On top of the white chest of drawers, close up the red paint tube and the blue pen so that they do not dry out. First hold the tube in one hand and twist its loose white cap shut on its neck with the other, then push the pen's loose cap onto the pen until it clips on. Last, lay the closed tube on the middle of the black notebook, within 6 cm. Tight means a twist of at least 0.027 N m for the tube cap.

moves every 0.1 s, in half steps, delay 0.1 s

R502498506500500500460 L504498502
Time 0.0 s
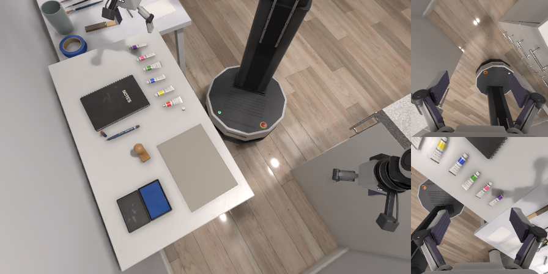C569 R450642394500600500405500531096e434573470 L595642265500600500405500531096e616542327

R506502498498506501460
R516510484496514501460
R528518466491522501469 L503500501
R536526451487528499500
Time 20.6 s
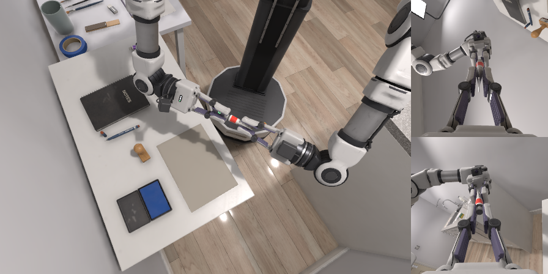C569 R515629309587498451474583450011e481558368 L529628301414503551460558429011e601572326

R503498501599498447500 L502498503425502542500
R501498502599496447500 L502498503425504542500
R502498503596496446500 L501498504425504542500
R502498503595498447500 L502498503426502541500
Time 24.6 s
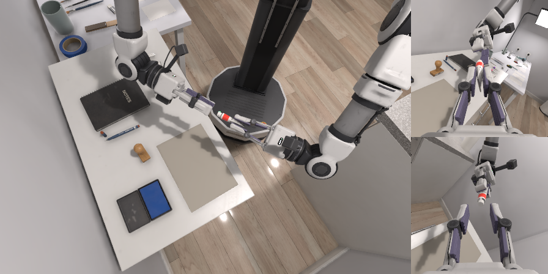C569 R504630316585520452484422439036e472551375 L524631304412501547543464583011e598572327

R478488517452464596500 L476510519543500478500
R479490515455452594500 L475510520545500477500
R482490512460444593500 L475510520546500476500
R485492510465436590500 L474512518545500474500
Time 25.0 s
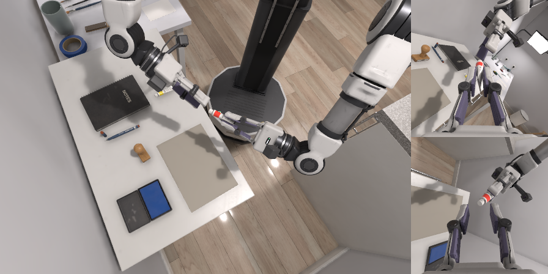C569 R499628319569561462557421478036e476530384 L518634308412502548534431564011e594576330

R487492509470430586500 L475512517542500476500
R493494507478424581500 L478508517539500478500
R496496505484420579500 L481508518535500481500
R501498502492414573500 L483506514532500483500
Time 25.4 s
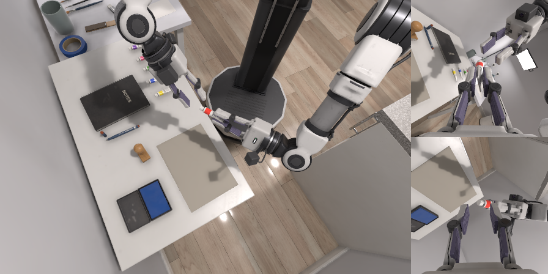C569 R496627321546585475588459523036e485521384 L513636311413502549523413544011e591578331

R506500501499410569500 L486506512529500485500
R509500499506414559500 L491502508519500489500
R514498495511422551500 L497502507
R523504491512440538500 L501498504502498499500
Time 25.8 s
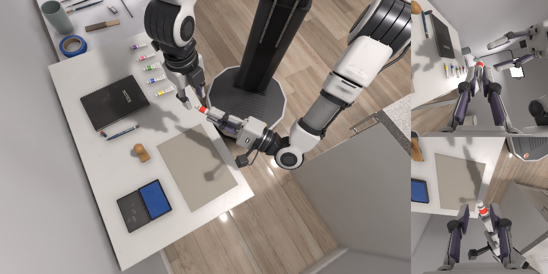C569 R497627320514599493568495573036e505517378 L510637313413502550514405528011e590581333

R536516482509464523500
R535530483506486508500
R522540490
R507536500
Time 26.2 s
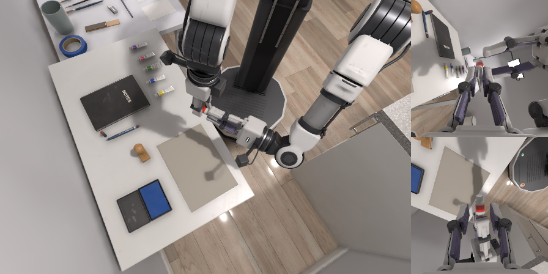C569 R503631317500600501550499586036e519521372 L510637313413502549514405528011e589580333

hold
hold
R502496503498500501500
hold
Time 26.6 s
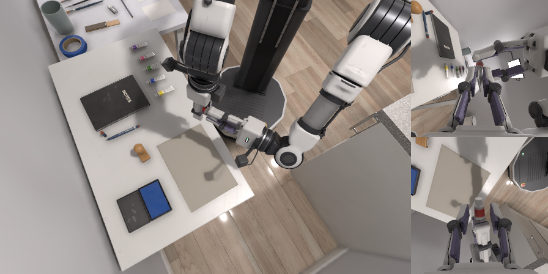C569 R503635317501600501551499586036e519524370 L510637313413502549514405528011e589580333

hold
hold
hold
R499498503 L502498503
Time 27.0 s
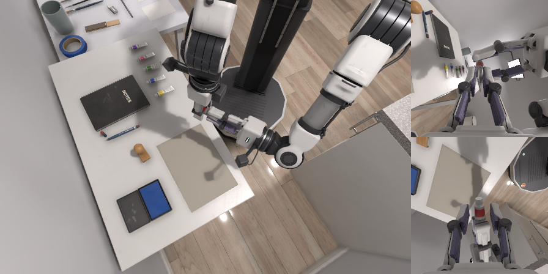C569 R503635317500600500551500586036e519524370 L510637313413502549514405528011e589580333

R499498503
hold
hold
R501498502500500500480
hold
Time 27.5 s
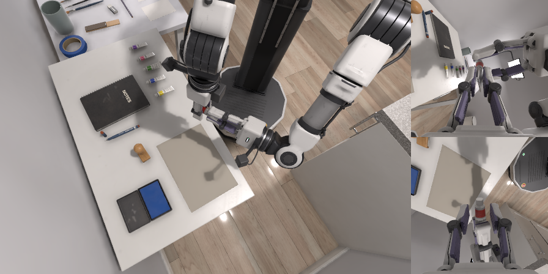C569 R503635317500600500551500586036e519524370 L510637313413502549514405528011e589580333

hold
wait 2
R504498502500500500497
hold
hold
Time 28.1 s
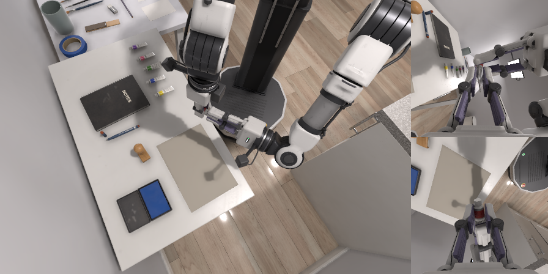C569 R503635317500600501550499586018e519524370 L510637313413502549514405528011e589580333

R501498502
hold
L501498504500500500521
hold
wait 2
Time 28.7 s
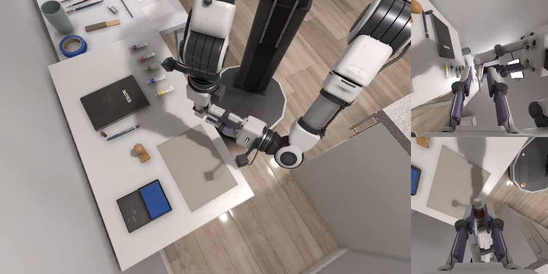C569 R503635317500600501551499586018e519524370 L510638313413502549514405528032e589580333

R488498511 L514498495
R460498527 L531498486
R434506545498490501500 L543498478
R418520561498470501500 L541496479
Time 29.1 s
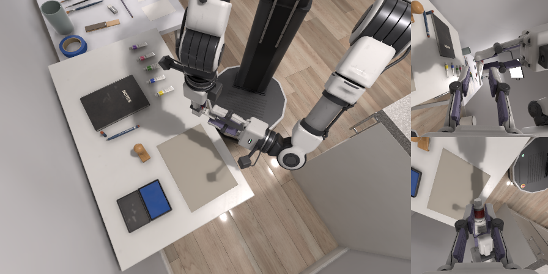C569 R499635319500600501551499586018e516523371 L513638311413502549514405528032e591580332

R418544571498452504500 L531498486
R427572577499440506500
R442592578500434507500 L506498501
R454604578501432509500
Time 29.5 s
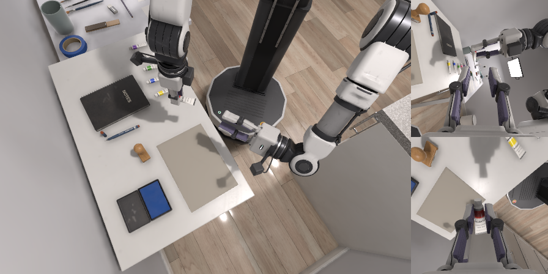C569 R483644332500600499524501597018e498524375 L519638308413502549514405528032e595580329

R465608570501434509500
R473612560501436509500
R481606542500444507500
R491596526502458506500
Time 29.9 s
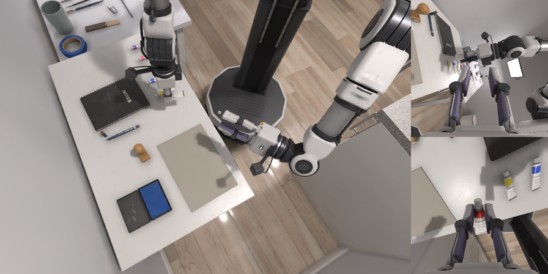C569 R475666345496600498479501598018e484537374 L519637308413502549513405528032e595580329

R499578513501474504500
R503560505
R502536503
R502516503
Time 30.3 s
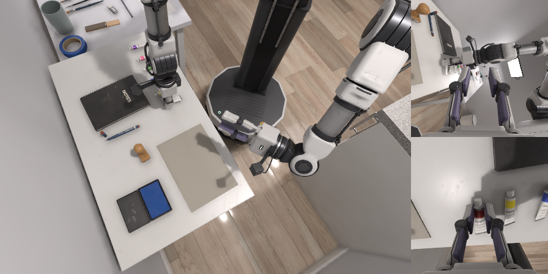C569 R473683348494600498459499591018e482552369 L519638308413502549513405528032e595580329

hold
hold
hold
hold
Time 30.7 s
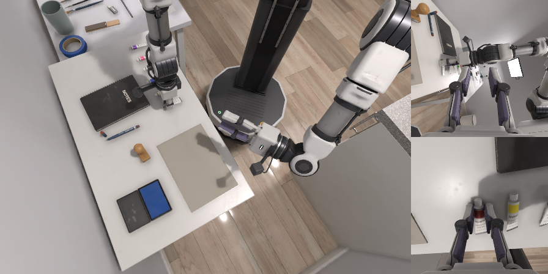C569 R473685348494600498459500591018e482554368 L519637308413502549514405528032e595580329

hold
R506498508 L504498502
R507498510
L506498501
hold
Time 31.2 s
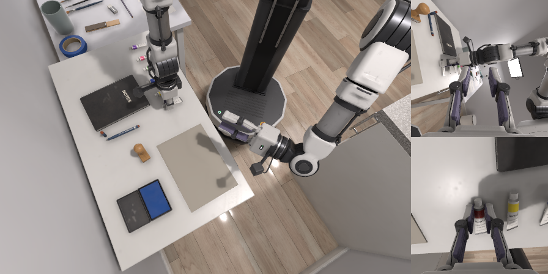C569 R473685348494600498459500591018e482554368 L519638308413502549514405528032e595580329

L504498502
hold
R503498508500500500522
hold
hold
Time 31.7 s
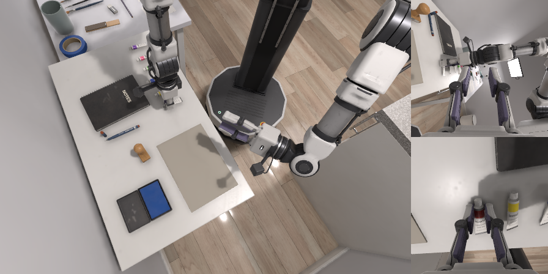C569 R473685348494600498459500591022e482554368 L519638307413502549514405528032e595580329

R503498505
R503494505 L504496502498500501500
R503470505 L504494499489500502500
R502440506 L504492495477498506500
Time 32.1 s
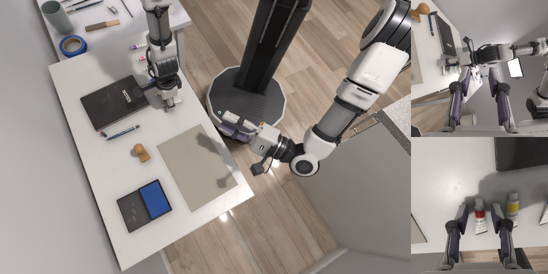C569 R473684348494600498459500591040e482552369 L519637307413502549514405529032e595579329

R489412498498498504500 L505488494468496510500
R473400489 L507486493462494512500
R441418470499498506500 L508486490455494512500
R409450453499498506500 L505484487450496512500
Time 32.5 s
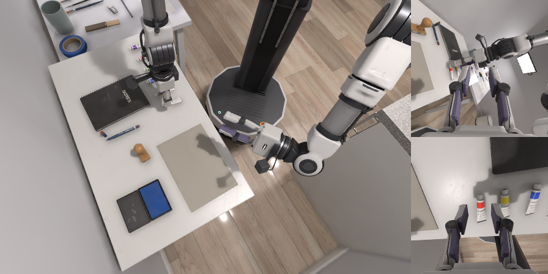C569 R471669347492600497458500591040e481540374 L519636306411506546518413547032e595575329

R390482442499498506500 L504484485447498512500
R384496434497498507500 L503484483446498510500
R383502432497498507500 L506484484445498511500
R387500434497498507500 L510484486446500510500
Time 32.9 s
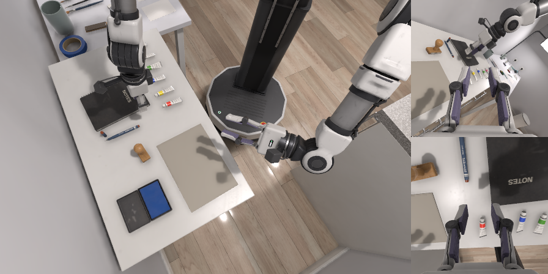C569 R447663334489599495457500590040e471546378 L520633302409516539523441578032e596566329

R394502442497498507500 L509484489451500510500
R405506446496498508500 L508484490456500506500
R425516457 L506488491462502504500
R445524470497498507500 L504488492466502504500
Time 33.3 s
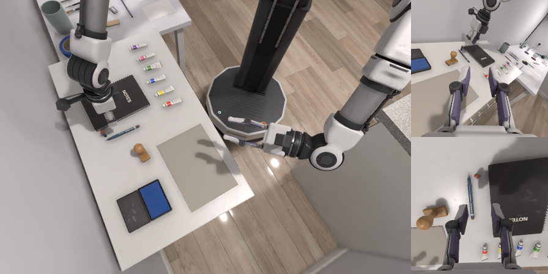C569 R427664322487599494456500590040e467561376 L521630299408522532526472592032e596559330

R471520483 L505494497480502502500
R491508494
hold
hold
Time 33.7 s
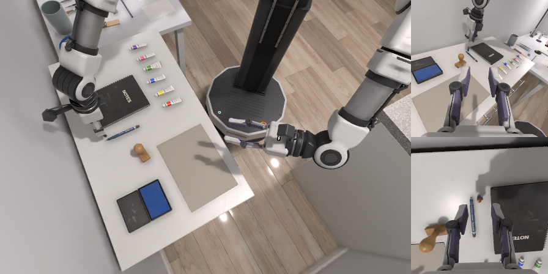C569 R421668319485599493455499589040e467568375 L521629298408525531527484595032e596558331

hold
hold
hold
R501498502 L501498502
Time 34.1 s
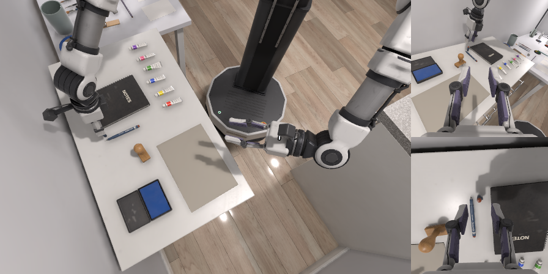C569 R421668319485599493455499589040e467567375 L521629298408525531527483595032e596558330

R503496501
R503496501
hold
hold
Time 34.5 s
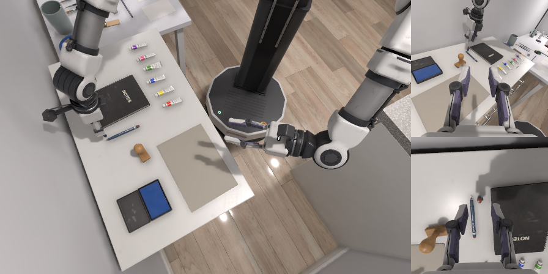C569 R421668318484599493455499589040e467568375 L521629298408525531527483595032e596558331

R496520501497500499488
R492542498
R493550500
R498540501
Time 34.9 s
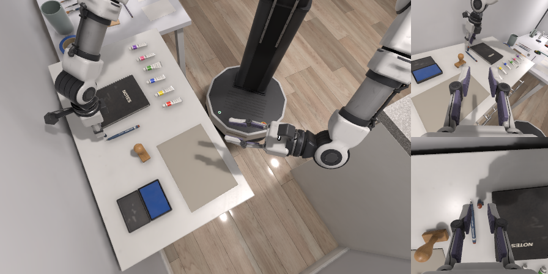C569 R419674318485599492455500589028e467573375 L521629298408525531527483595032e596558331

R502522503
hold
hold
hold
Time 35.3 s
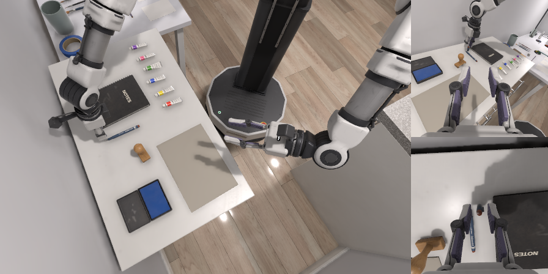C569 R419678318485599492455501589028e467579375 L521629298408525531527483595032e596558331

hold
hold
hold
R505494504
hold
